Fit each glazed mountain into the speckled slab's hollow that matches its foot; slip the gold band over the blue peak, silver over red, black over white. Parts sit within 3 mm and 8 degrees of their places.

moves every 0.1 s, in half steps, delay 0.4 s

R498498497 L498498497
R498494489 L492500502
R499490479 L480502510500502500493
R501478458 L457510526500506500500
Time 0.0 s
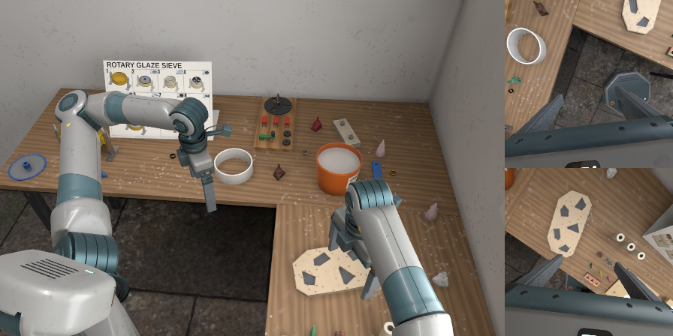C547 R552722372500600500541500409128e559665288 L461721435500600500541500409128e383671462

R500466433500502500500 L430516542500510500495
R501452408500504500500 L405524559500514500500
R502444390500504500500 L389528568502516499494
R503440380500504500500 L382532575503518501500e403610451
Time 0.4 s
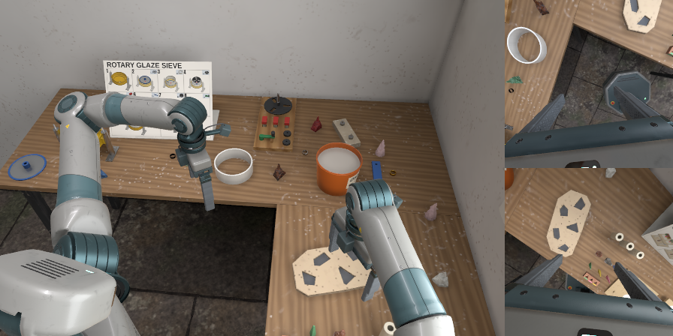C547 R552721370500600500541500409128e559665285 L459721436500600500540500408121e380674462

R503438375e509452385 L377532578501518502495e397586440
R504436374498504501500e500442383 L375532579501518502500e393556433
R502436373498504501500e493446383 L371532581501518502494e393534426
R501436372498504501500e493460386 L370532582504518502500e396512427
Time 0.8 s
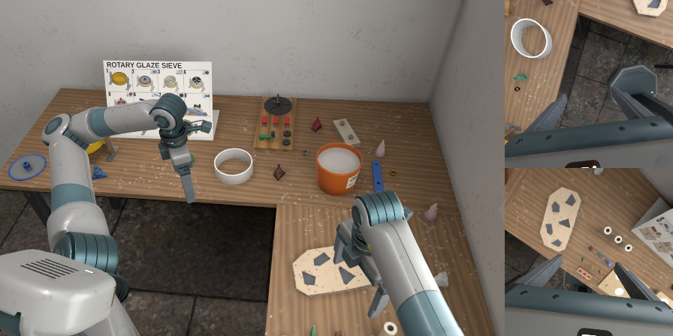C547 R553713354500600500539500408128e563661271 L443726447501600499532499405110e365692456

R502436373498504501500e488464386 L371530581504518502494e402492426
R502436373499504503500e481464386 L372530583504518502500e407470425
R503436372498504501500e475462384 L372530583504518502495e413450428
R503438372498504501500e468464384 L372530583504518502500e422434432
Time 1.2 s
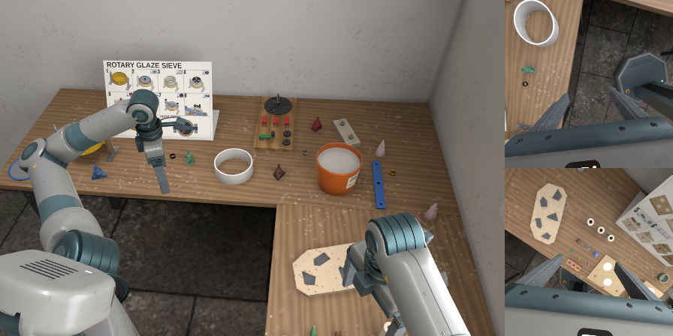C547 R553703335501600500537500407128e562652251 L424731460501600499522498402099e348700445

R502436373498504501500e458456383 L372530583504518502494e433422438
R502438378498504501500e454458388 L373530585503518501500e448432447
R501442385498504501500e453462398 L373530585503518501495
R501452404e460474417 L373530585503518501500
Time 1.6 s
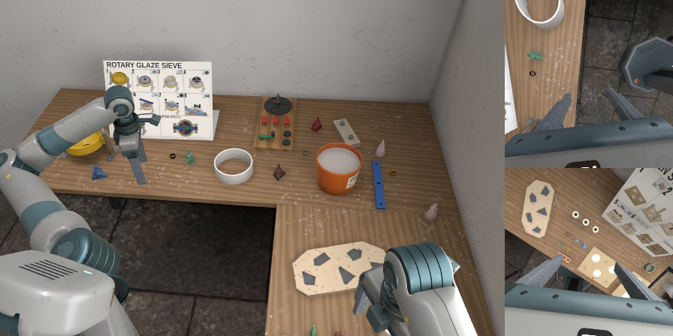C547 R554693315500600500535500406128e559647232 L404737473501600499512499401088e334695433

R501464427e469484440 L373532585503518501495
R500478453 L377532583503518501500
L383530577503518501500
L402526565504516502500
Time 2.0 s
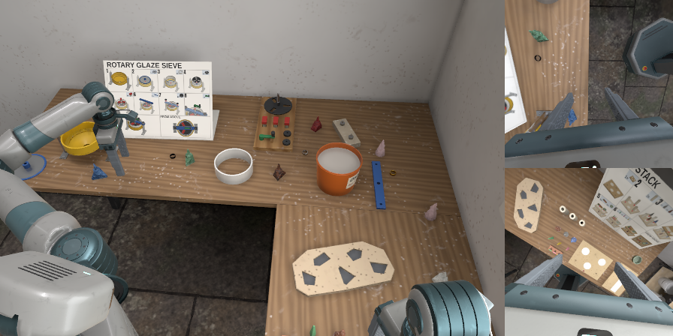C547 R555684297500600500533500406128e552640215 L385742486501600499502499400077e327687426

L424518548504512502500
L451510531
L474504515503504501497
L490500506503502501497
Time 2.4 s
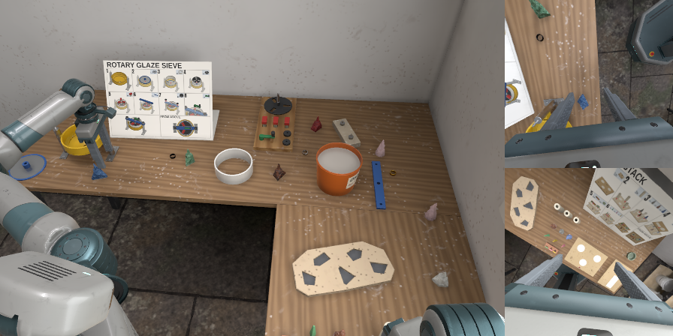C547 R555681292500600500533500406128e549640211 L366747498501600499493499400072e326687424

hold
L497498499
hold
hold
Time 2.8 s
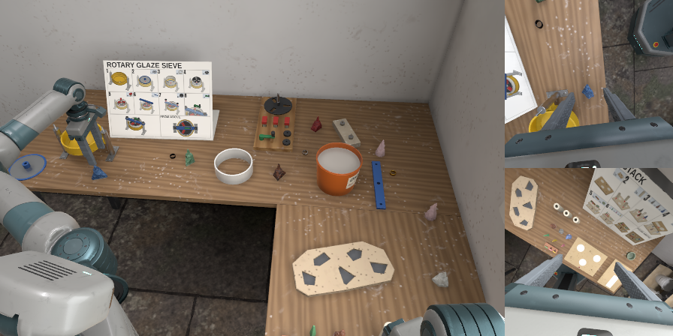C547 R555681291500600500533500406128e549640211 L360749502500600500489500401069e326686425

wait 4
R499498494 L498496497
hold
L500496496
hold
R498498497
hold
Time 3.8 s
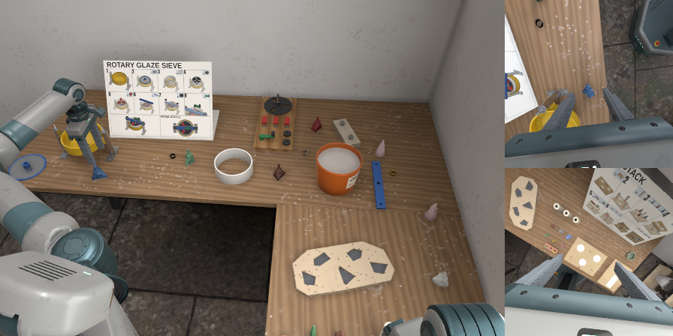C547 R555681291500600499533500406128e549640211 L360749502500600500489500401069e326686424

hold
L493504500500500500496
L484516500500500500482
L472538503
L461556505500500500487
L464566505e500522500
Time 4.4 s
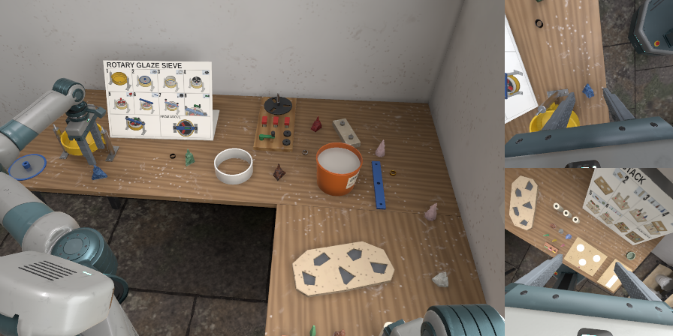C547 R555681291500600500533500406128e549640210 L360749502500600500489500401069e326686424

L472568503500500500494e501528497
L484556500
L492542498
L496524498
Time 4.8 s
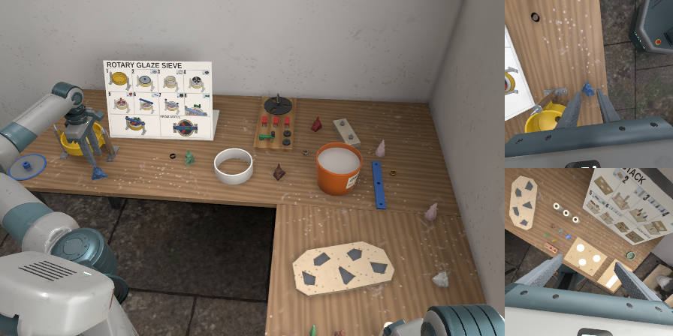C547 R555681291500600500533500406128e549639210 L356755503500600500489500401038e325688424

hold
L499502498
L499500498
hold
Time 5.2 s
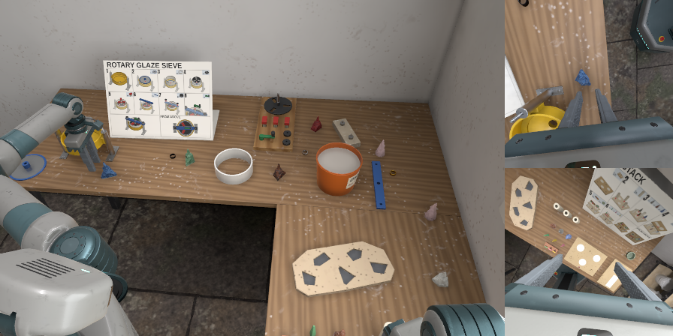C547 R555681291500600499533500406128e549639210 L353764504500600500489500401032e326691423

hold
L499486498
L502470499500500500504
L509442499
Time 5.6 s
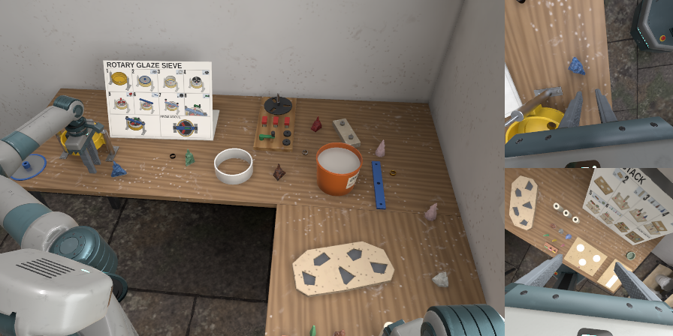C547 R555681291500600500533500406128e549639210 L353765504500600500489500401032e326692423

L521422499500500500515
L552418502
L584430504500500500514e527484533
Re500500500 L606450507e537490546
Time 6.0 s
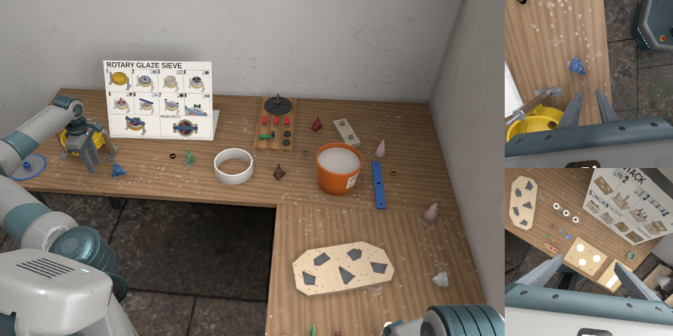C547 R555681291500600499533500406128e549639210 L353763504500600500489500401036e325690424

L610470509500500500505e539492546
L589484505e536498541
L565490503
L537492499
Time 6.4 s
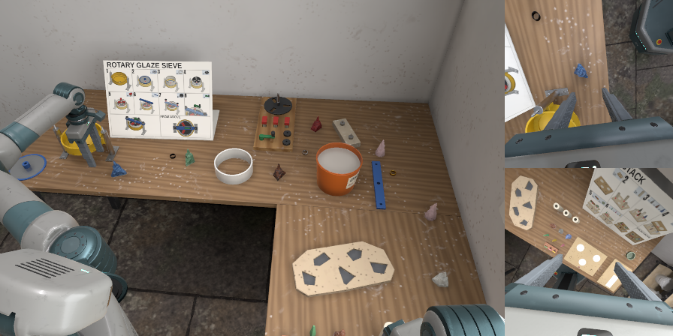C547 R555681291500600500533500406128e550638210 L362751504500600500489500401065e329687428

L517496497
hold
hold
hold
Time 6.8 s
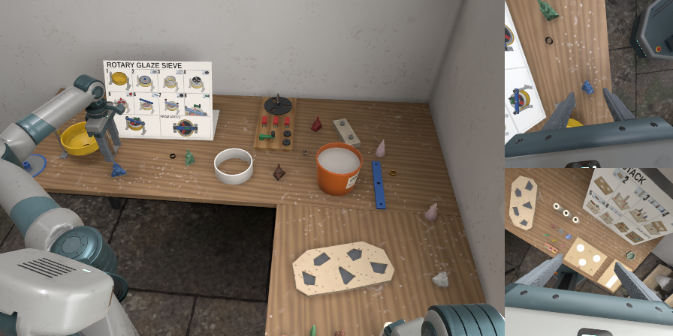C547 R555681291500600499533500406128e549638210 L376749506500600500489500401070e333686433

L499498498
hold
hold
L493506500500500500495
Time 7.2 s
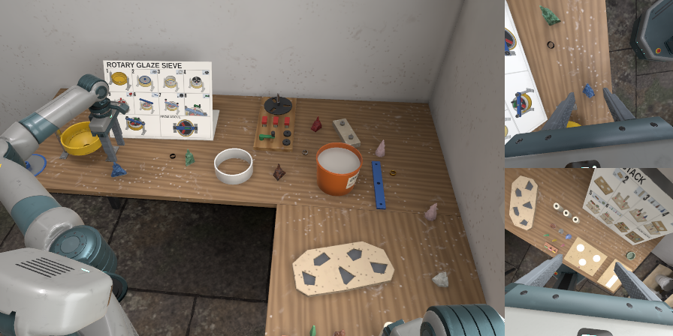C547 R555681291500600500533500406128e549638210 L377749506500600500489500401070e333686433

L484516500500500500481
L470538501
L462556502502500499487
L463568501
L470568501502500499494
L482556501
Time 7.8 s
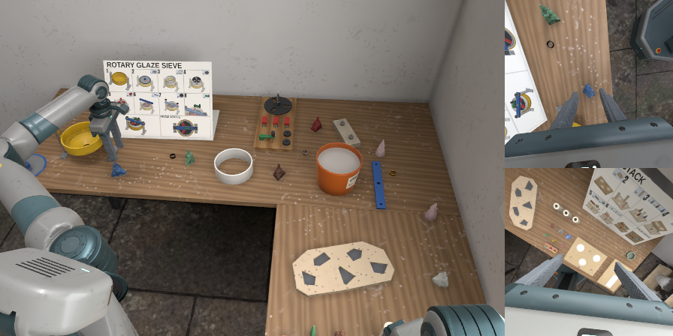C547 R555681291500600500533500406128e549638210 L376750506500600500489500401051e333687433

L490542499
L497524499e501510502
Le503510501
hold
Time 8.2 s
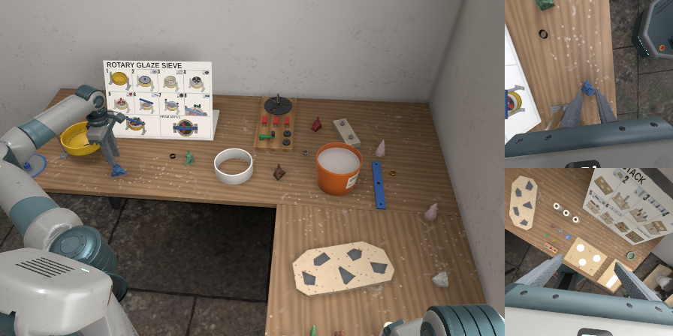C547 R555681291500600500533500406128e549638210 L371761507500600500489500401032e332688431

hold
hold
hold
L499496498500500500477
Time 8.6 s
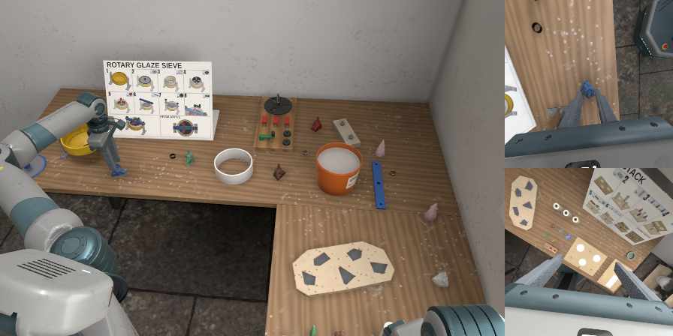C547 R555681291500600500533500406128e549638210 L370765507500600500489500401032e332690431

hold
hold
hold
hold
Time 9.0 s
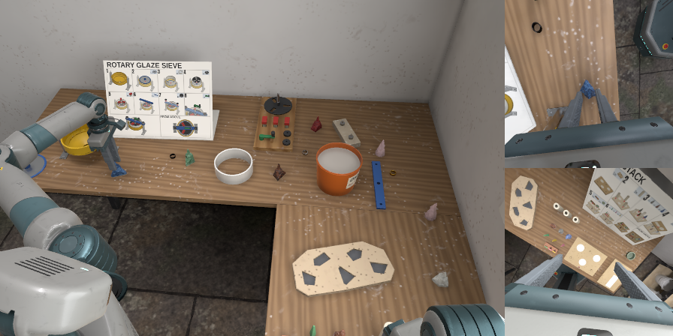C547 R555681291500600499533500406128e550638210 L370765507500600500489500401032e332690431

L500498496500500500497
L500498496500500500497
L498498497500500500505
hold
L499498498
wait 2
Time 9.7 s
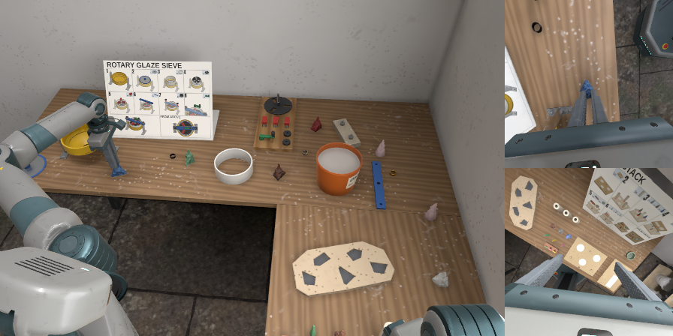C547 R555681291500600499533500406128e549638210 L370765507500600500489500401012e332690431

hold
hold
L499484498
L499464498500502500500
L502428496500506500500
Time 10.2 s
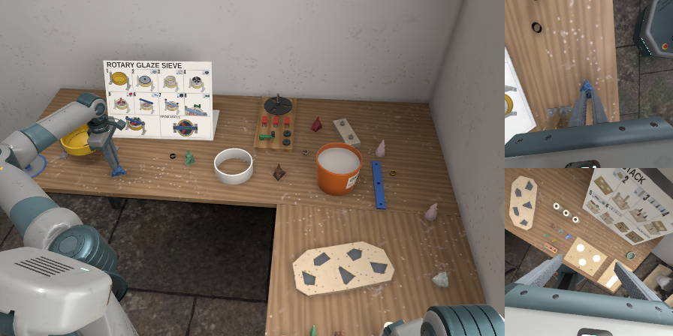C547 R555681291500600500533500406128e549638210 L370765507500600500489500401012e332690431

L508396490500512500500
L534374475500522500500e502480503
L566370458500530500500
L603396439500536500500
L631430422500538500500
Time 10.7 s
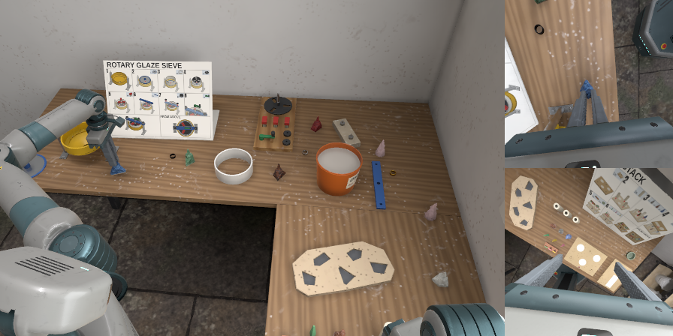C547 R555681291500600499533499406128e549638210 L370759507500600500488500401012e331687431

L650464411498538501500e531496533
L657484404498538501500e541500541
L663492403497540499500e550498549
L662496401499540498500e560494555
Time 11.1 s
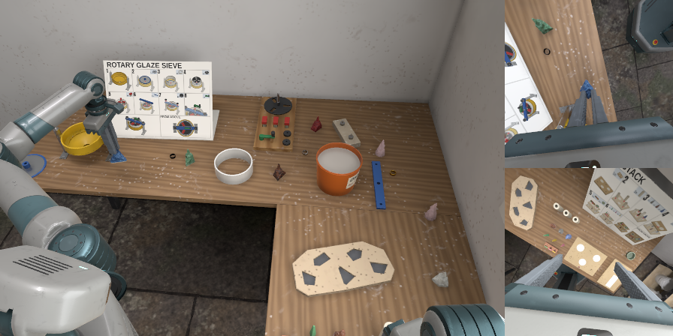C547 R555681291500600499533499406128e550638210 L382741501500600501472501404012e332684432

L664498400499540498500e577494563
L664498400499538498500e588494569
L664498400497538499500
L664498400497538499500
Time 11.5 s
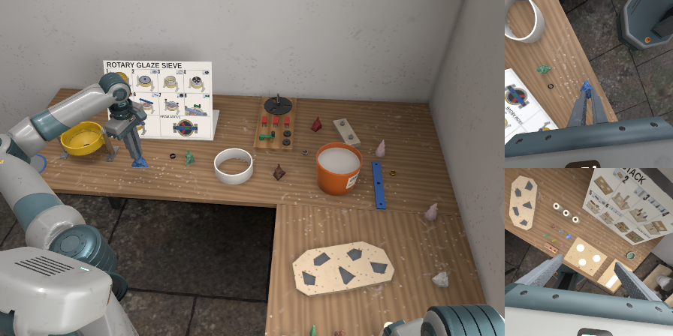C547 R555681291500600499533500406128e549638210 L406738487499600501452500412012e339684439

L664498400497538499500
L664498400499538498500
L662498401499540498500
L662498401499540498500
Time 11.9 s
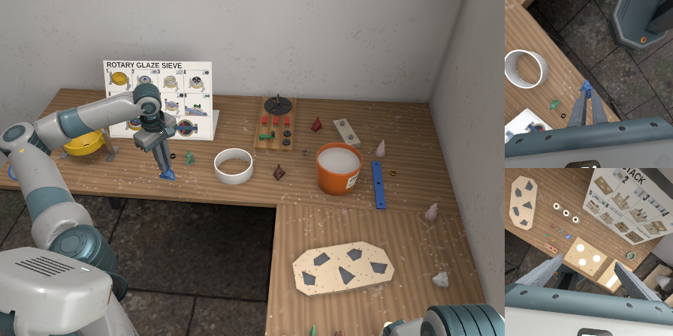C547 R555681291500600499533499406128e549638210 L432738472499600501435500424012e354682450

L662498401499538498500e677488548
L662498401499538498500e683488538
L661498402499538498500e691482524
L661496402499538498500
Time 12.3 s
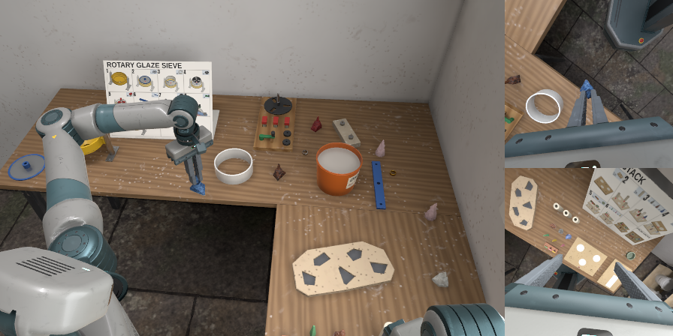C547 R555681291500600499533499406128e549638210 L458738457499600501420500439012e378681461

L662496404499538498500
L662496404501538497500
L661498402501538497500
L661498402501538497500e684494458
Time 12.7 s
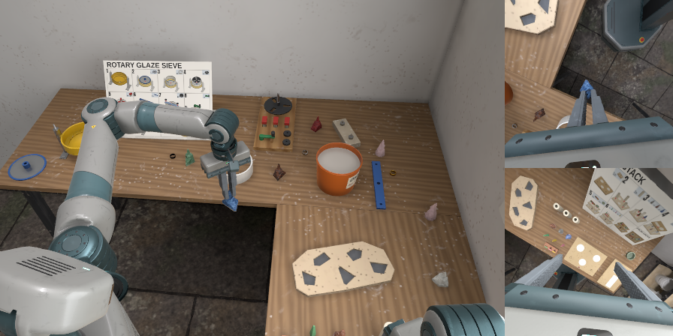C547 R555681291500600499533499406128e549638210 L484738442499600500409499458012e408678466

L661498402499538498500e682490443
Re500502500 L662496404501538497500e679492433
L660498405501538497500e669494420
L660502405501538497500
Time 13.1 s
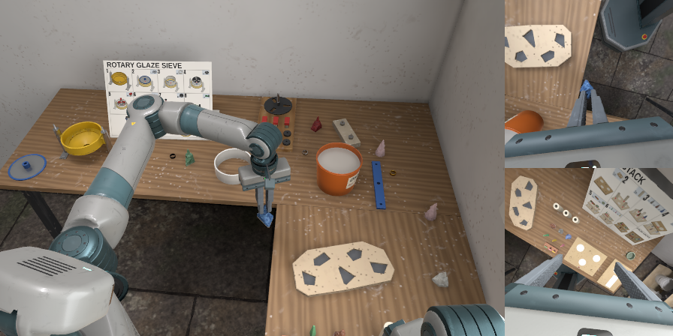C547 R555681291500600499533499406128e549638210 L510738427499600500403499477012e438677463

L653526409501538497500
L644548417501538497500
L608582438501530497500
L568602462501522497500
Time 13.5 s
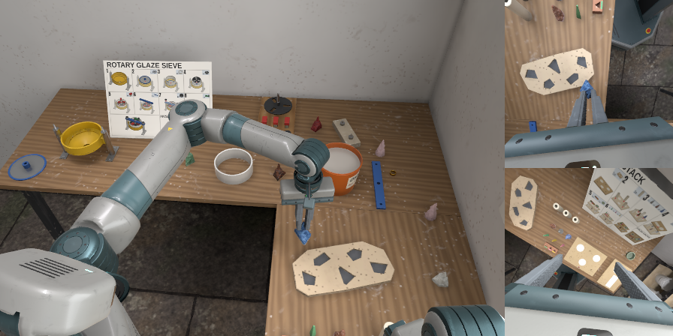C547 R555681291500600500533500406128e549638210 L536738412499600500400499498012e466676451

L532596483501514497500
L511574496e511540487
L500544500
L498522501
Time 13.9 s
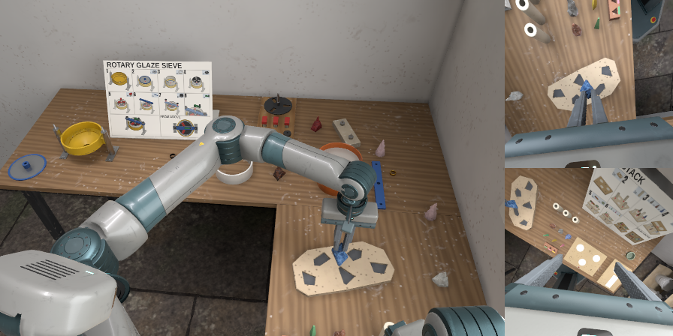C547 R555681290500600500533500406128e549638210 L558746399499600500402499517012e484682438

hold
hold
hold
hold
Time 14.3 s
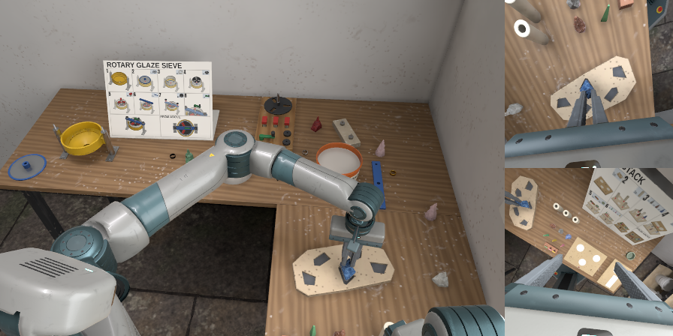C547 R555681291500600500533500406128e549637209 L560758398500600500402500522012e485687437

hold
hold
hold
R497498499
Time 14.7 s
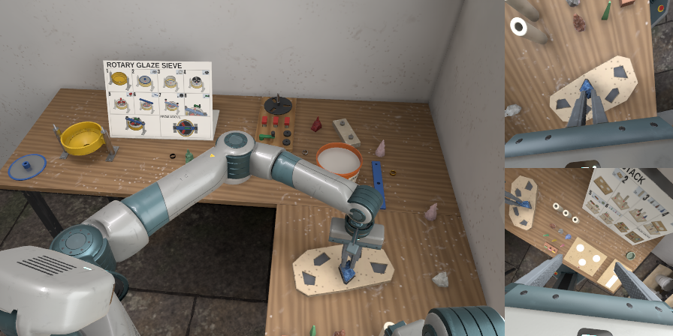C547 R555681291500600500533500406128e549637209 L561759398500600500402500522012e485687437

hold
hold
hold
hold
L497498502
hold
hold
L496498500
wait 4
L498500501
L498502501
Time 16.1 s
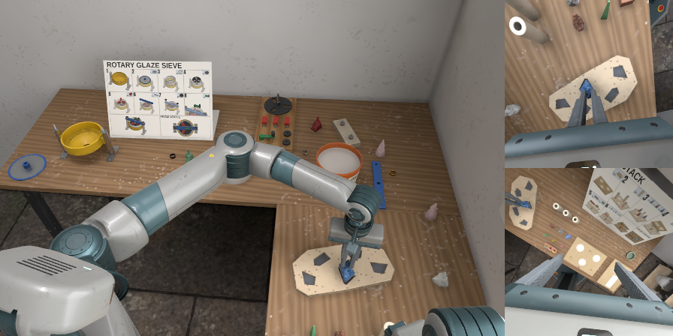C547 R555681291500600500533500406128e549637209 L560759398500600500402500522012e484687437

L500506500
L500510500
L498512501
L497512499499500498500
L497510499
L497510499
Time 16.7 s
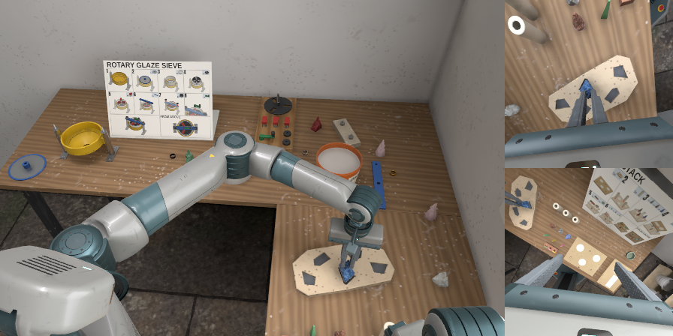C547 R555681291500600500533500406128e549637209 L560760398500600500402500522012e485688437

L498508501
L498506501
hold
hold
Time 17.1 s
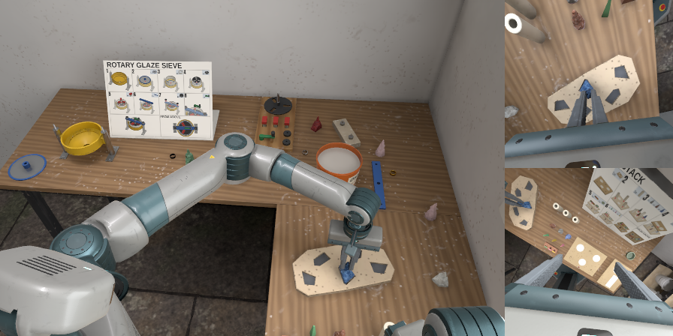C547 R555681291500600500533500406128e549637209 L560762398500600500402500522012e484689437

L497500499
hold
hold
L497500499500500500518
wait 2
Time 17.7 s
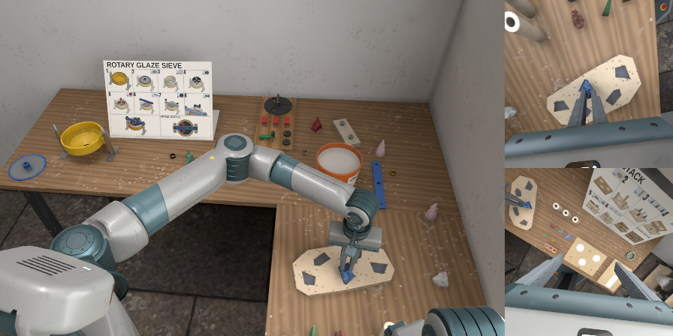C547 R555681291500600500533500406128e549637209 L560763399501600500402501522012e484690437

hold
L498490501
L498476501
L489456509500498500500
L470434525500494500500
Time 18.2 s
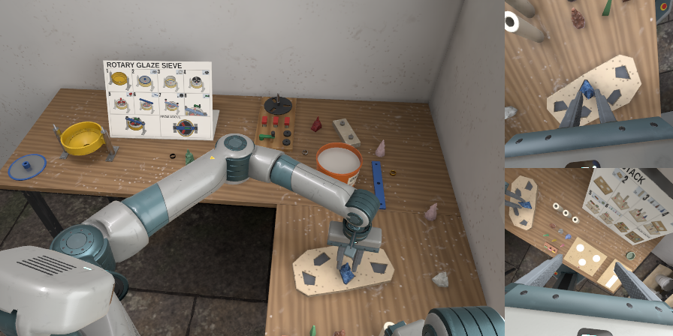C547 R555681291500600500533500406128e549637209 L560763398500600500402500522030e484690437

L440428552500490500505
L407438583500486500500e415464572
L382460607498486501507
L370478622498484501500
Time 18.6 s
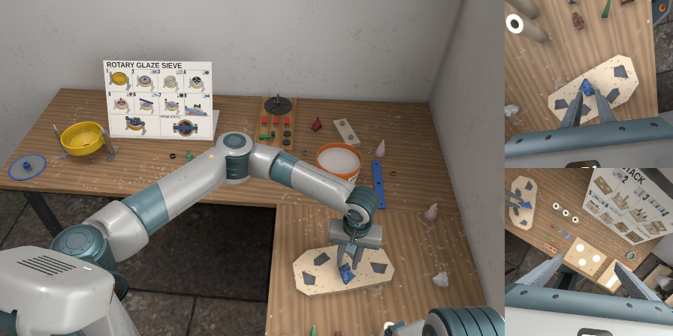C547 R555681290500600500533500406128e549637209 L559758400500600500402500521030e483687439

L363488626498484501503
L363494626499484503500e349498571
L360496625499484503504e347496560
L362496624501484502500e346496550
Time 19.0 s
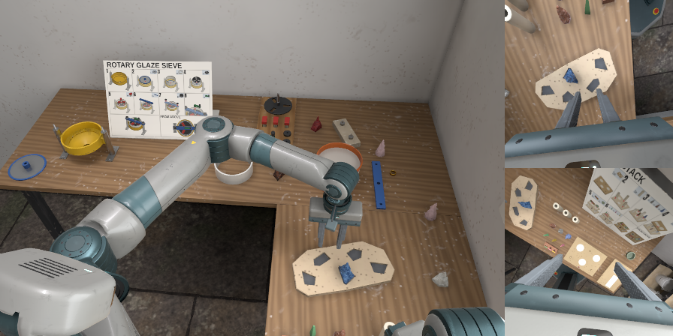C547 R555681291500600500533500406128e549638210 L544750414501600500401501514039e466683451

L360498625501484502503e345496541
L362498624501484502500
L362496624501484502504
L362496624501484502500
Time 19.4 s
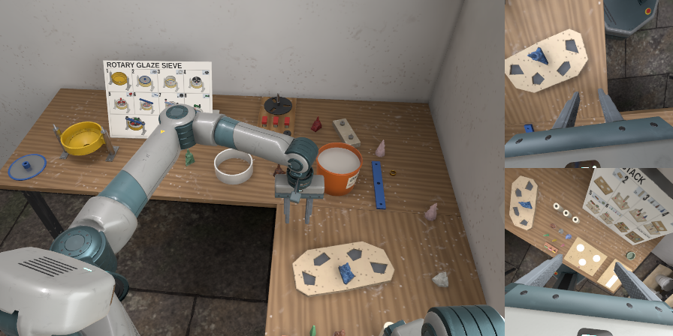C547 R555681291500600500533500406128e549638210 L522750435501600500400501505046e441682462

L362496624500484500503
L362496624500484500500
L360496625501484502504
L362496624501484502500
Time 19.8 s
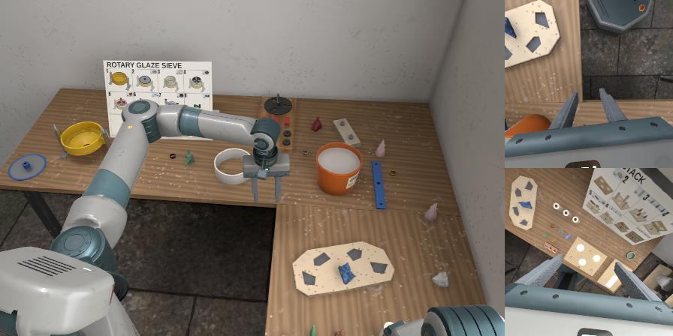C547 R555681291500600500533500406128e549638210 L500749455501600500400501496053e415682466

L362496624501484502503
L362496624501484502500
L362496624501484502504
L362496624501484502500
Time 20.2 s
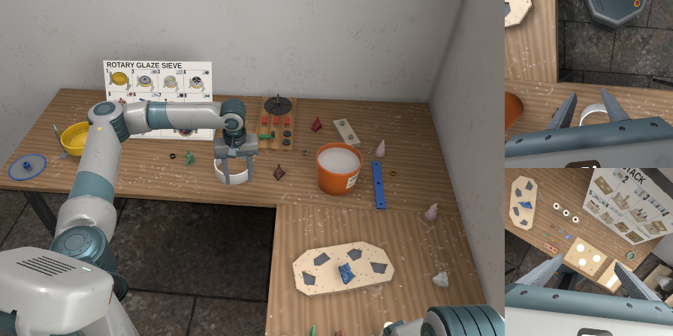C547 R555681291500600500533500406128e549638210 L479749475501600500401500487060e394682465

L368496618502484499500
L378496608503486501500
L399496588503488501503
L427496565
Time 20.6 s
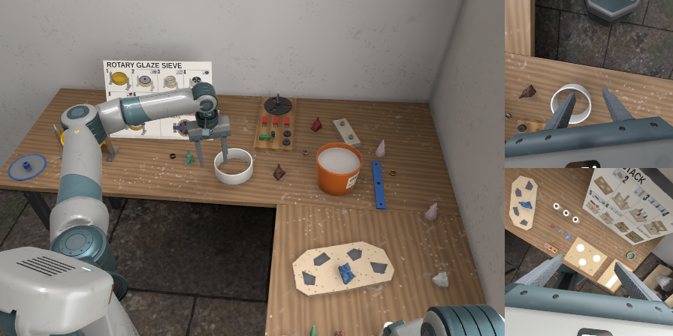C547 R555681291500600500533500406128e549638210 L457749495500600499402500478067e379682462

L453496542503494501500
L476496522
hold
hold
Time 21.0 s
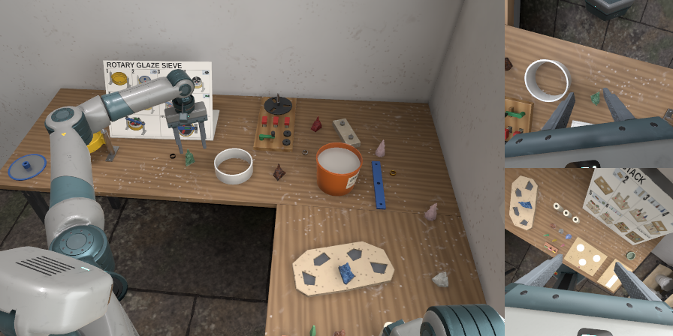C547 R555681291500600500533500406128e549638210 L440749511500600499404500472070e372681459

L499498498500500500500
hold
hold
hold
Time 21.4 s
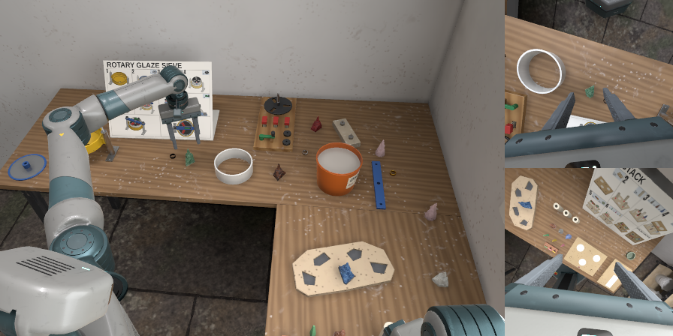C547 R555681291500600500533500406128e549638210 L437749514500600500405500470070e371681459

hold
L498496497
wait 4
L500496496
L501496495
hold
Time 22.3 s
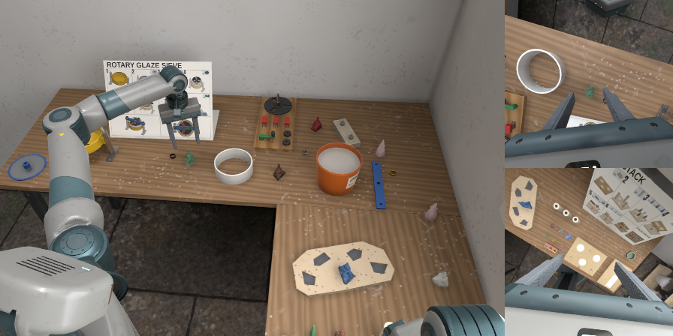C547 R555681291500600499533500406128e549638210 L437749514500600500404500470070e371681459

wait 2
L498506504500500500496
L494518513500500500482
L490542527
L488560535501500502487
L488572535
